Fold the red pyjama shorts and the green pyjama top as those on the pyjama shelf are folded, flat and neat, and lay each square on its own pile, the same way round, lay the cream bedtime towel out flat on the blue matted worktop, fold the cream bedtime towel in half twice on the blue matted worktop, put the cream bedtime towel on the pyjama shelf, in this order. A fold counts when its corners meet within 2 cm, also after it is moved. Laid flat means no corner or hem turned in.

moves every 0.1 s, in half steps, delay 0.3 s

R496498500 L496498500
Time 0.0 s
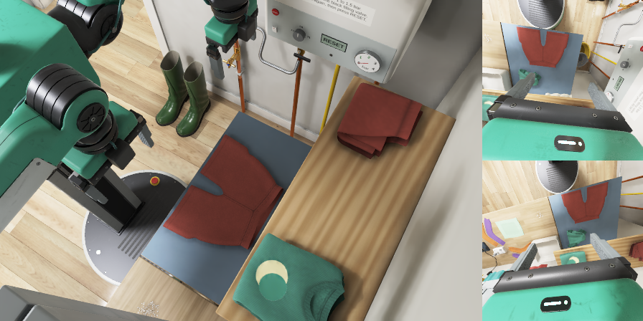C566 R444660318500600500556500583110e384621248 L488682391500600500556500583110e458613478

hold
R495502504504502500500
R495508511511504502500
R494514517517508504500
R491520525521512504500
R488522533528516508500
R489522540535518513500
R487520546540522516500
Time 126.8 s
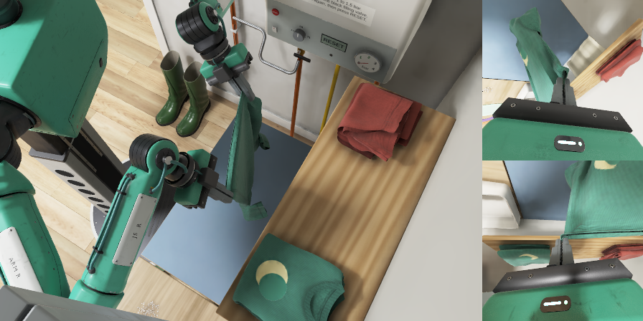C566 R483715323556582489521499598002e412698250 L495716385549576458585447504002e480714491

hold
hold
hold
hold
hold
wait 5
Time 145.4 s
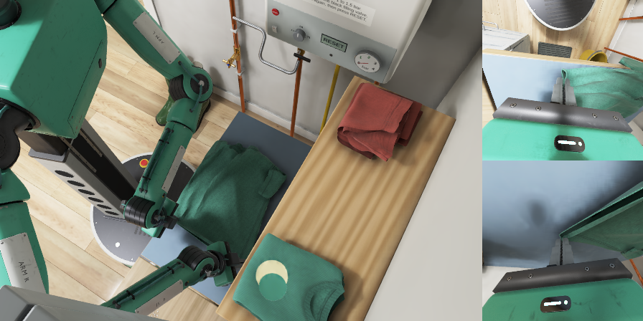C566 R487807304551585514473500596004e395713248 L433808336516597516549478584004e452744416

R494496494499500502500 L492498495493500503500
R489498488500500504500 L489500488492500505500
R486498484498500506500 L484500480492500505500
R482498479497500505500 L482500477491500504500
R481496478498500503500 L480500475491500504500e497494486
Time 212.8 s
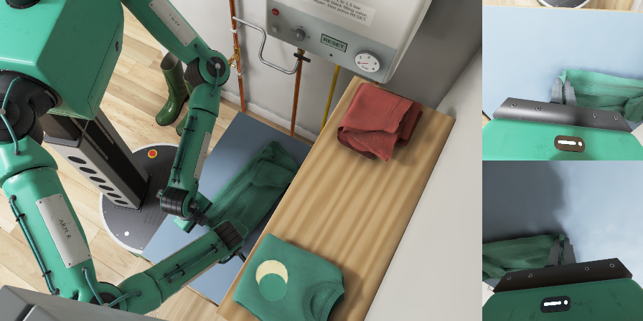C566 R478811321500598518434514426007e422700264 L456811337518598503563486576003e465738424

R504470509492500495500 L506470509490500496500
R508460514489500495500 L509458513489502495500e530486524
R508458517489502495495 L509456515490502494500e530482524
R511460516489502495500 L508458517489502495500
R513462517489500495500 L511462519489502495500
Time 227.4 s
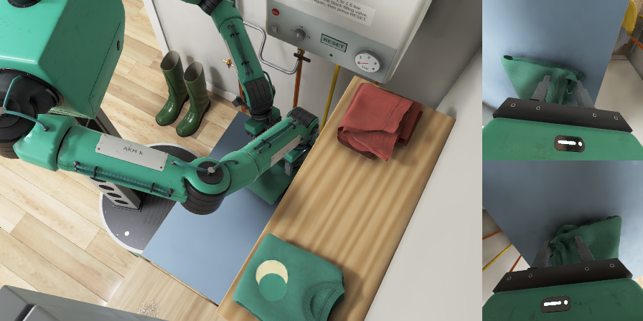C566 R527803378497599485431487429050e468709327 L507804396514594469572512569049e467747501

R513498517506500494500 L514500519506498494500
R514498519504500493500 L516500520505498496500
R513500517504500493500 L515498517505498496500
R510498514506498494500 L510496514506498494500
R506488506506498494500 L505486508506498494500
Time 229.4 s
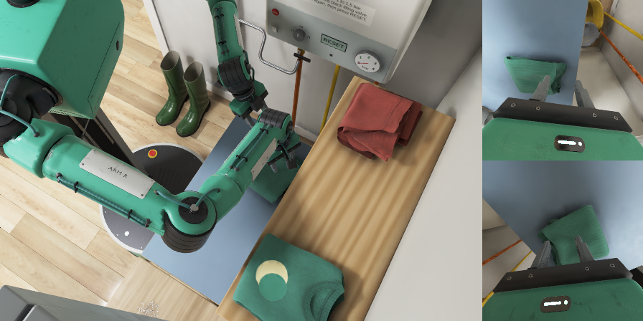C566 R517788374512599491415506448050e463700306 L502785409532592479567493574049e467742511

R496496500 L494498498
hold
R498496499 L497498498
hold
hold
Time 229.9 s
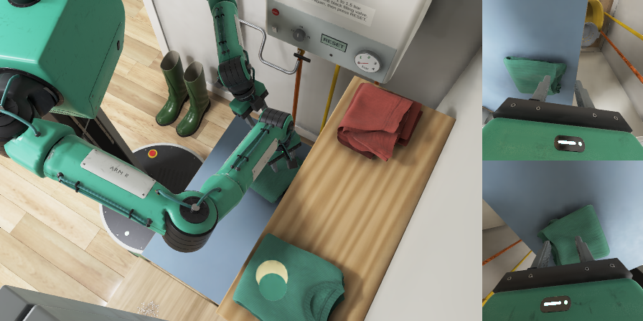C566 R517788374512599491415506447050e463700306 L501785409532592479567493574049e467742511

hold
R490498494502516501500e502498501 L496496502
R483496489503530502500 L496496507
R480494487505536503500 L495494508
R480496487506538502500 L496494507
R481496488506538502500 L496494507498500499500
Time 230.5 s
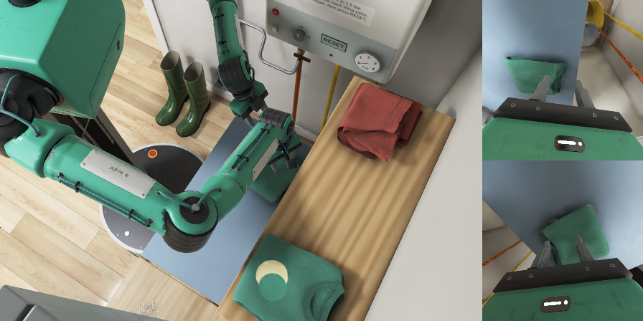C566 R517788373511599491413505451050e463699306 L501785409532592479567493574049e467742511

R481496488505536503500 L496494507
R480496490505536503500 L496494507
R483498489505538503500 L497494508
R483498489506538502500e490504486 L496494507
R485498490506536502500 L496494507
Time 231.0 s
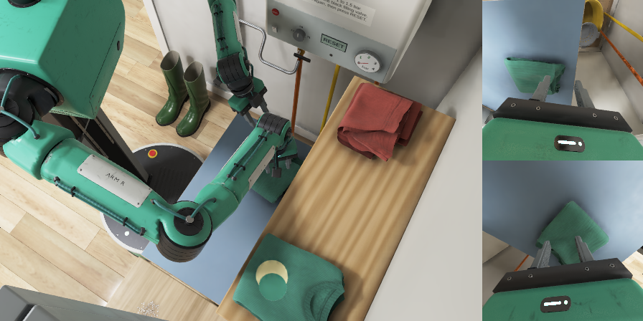C566 R512787370506600493401505484050e460701301 L501784411532592479567494574049e466741514

R485498490505536503500 L496494507499498497500
R484498492505538503500 L496494507
R483498494506538502500 L495494508
R485498493506536502500 L495496508
R485498493503536502500 L496496507
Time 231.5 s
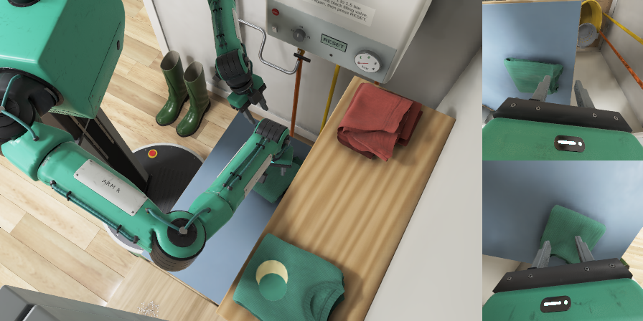C566 R509787367502600497402503518050e457703297 L500783413533592479566493575049e465741516

R484498495503536502500 L496494507
R486500496502536501500e494506494 L496494507
R486500496502536501500e494504494 L496494507498500499500
R486500496502536501500e493506493 L495494508
R484502495503536502500e489508491 L495496508
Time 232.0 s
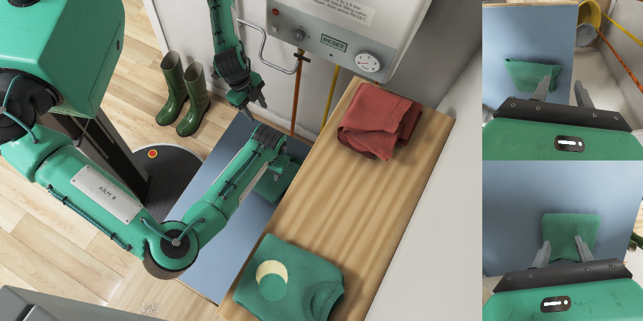C566 R505787366499600501416499554050e453706292 L500782415534592479566493575049e464740518

R486502496503536502500 L493496507
R486502496502538501500 L494496506
R488502497502536501500 L495496508
R488502497503536502500 L495496508
R489502498503536502500 L496494507498500499500
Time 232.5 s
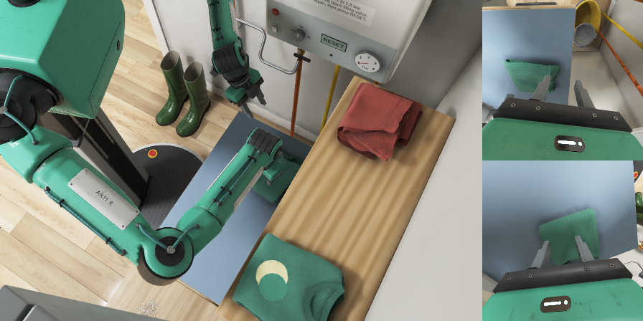C566 R502787365499600503438496579050e450708289 L499781417534591478566493575049e463739520

R488504500502538501500 L494494506
R491504499502536501500 L493496507
R491504499502536501500 L495496508
R493504500504536500500e493506496 L496496507
R493504500506534499500 L494496506
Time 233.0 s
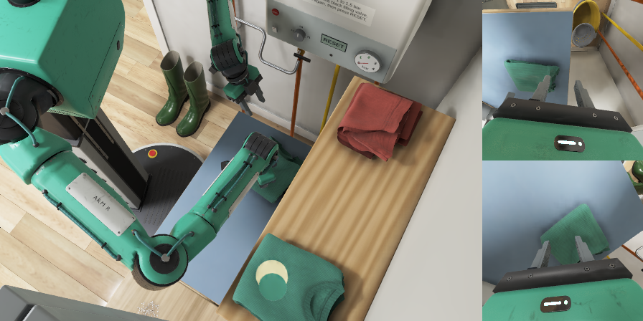C566 R499788364499600506466494594050e447710288 L498780419534591477566494575049e462738522

R494504501506534499500 L494496506
R493506500506534499500 L496494507499500497500
R493508500506534499500 L496496507
R494510501506534499500 L496496507
R496508502504534498500 L495496504
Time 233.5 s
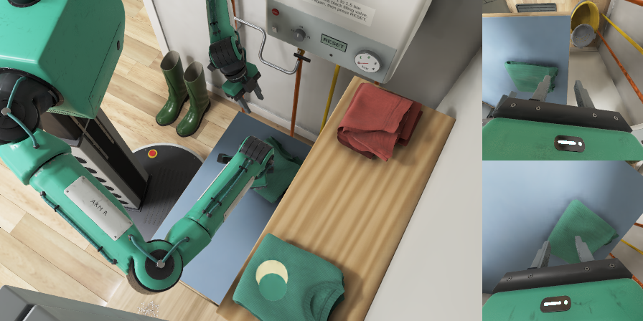C566 R498790364501599510501490599050e443714285 L497780421534591477566494575049e461737525

R494510501504534498500 L495496504
R496510500507534497500 L496496507
R494512498507534497500 L496494507
R494512501506534499500e489512498 L494494506498500499500
R496512502506536499500 L494496506
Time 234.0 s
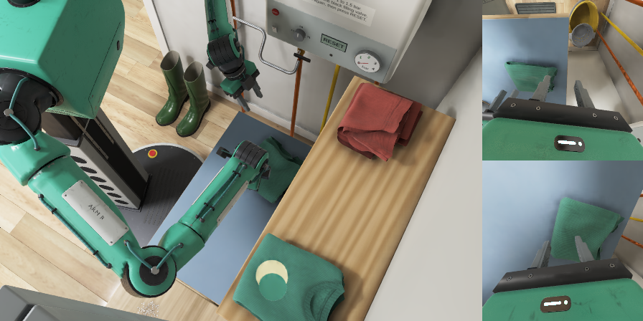C566 R497793364506599513529486595050e440717284 L496779422535591477566493575049e461737526

R497512501504536498500 L497498505
R497512501504532498500 L497496505
R497506501503520499500
hold
hold
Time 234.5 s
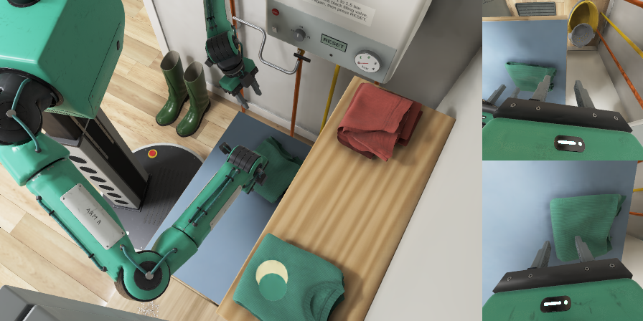C566 R497796364512598515558481579050e436722283 L496778424536590476566494575049e460736528

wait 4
L500500500
hold
hold
L497498501
R498500499501500498500
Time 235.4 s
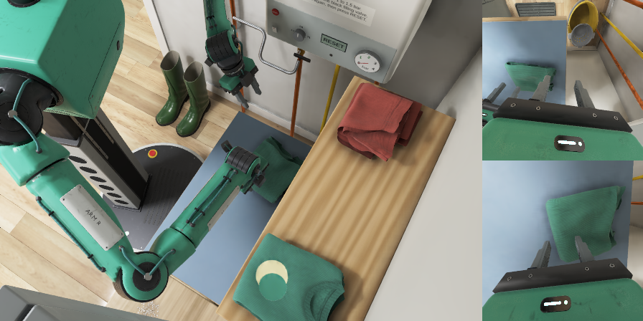C566 R496797364513598515564480574050e435723283 L496778424536590476566493575049e460736528

R496510500
R496522500501500498500
R497526501
R498526499501500498500
R497526501504500498500
R497528501
